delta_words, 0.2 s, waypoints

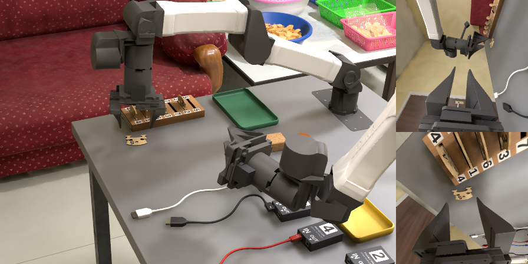R -118 753 1229, -4 99 -16, 99 6 10, 62. L 78 656 1028, -71 -8 70, -19 98 -8, 28. Camera 797, 1 53 85, 100 -2 0

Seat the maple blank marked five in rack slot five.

R near 2 tipnear 1 L right 0
